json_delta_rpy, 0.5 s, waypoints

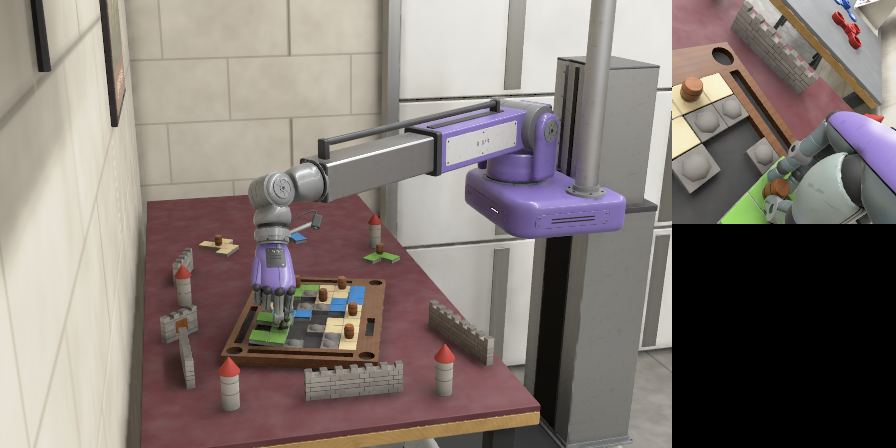R 722 460 56, 6 -15 -99, 5 99 -14, 8, tips 14 35 122, 24 59 122, 6 58 122, -8 29 64, -17 31 56. Base. Camera 924 1763 672, -22 -92 -32, -97 23 -1

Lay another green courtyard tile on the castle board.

{"arm": {"position": {"x": 2.3, "y": -3.5, "z": -11.8}, "rotation": {"roll": 6.6, "pitch": 2.9, "yaw": -0.3}, "grip": 0.00, "thumb": {"thumb_x": 4.9, "thumb_y": 20.7, "thumb_z": -8.9}, "index": {"index_x": -1.7, "index_y": -10.2, "index_z": -2.7}, "middle": {"middle_x": 0.2, "middle_y": -8.0, "middle_z": -3.9}, "ring": {"ring_x": 0.4, "ring_y": 0.4, "ring_z": -1.1}, "little": {"little_x": 0.8, "little_y": -0.3, "little_z": 1.4}}, "base": {"forward": 0.0, "left": 0.1, "turn_left": 0.0}}
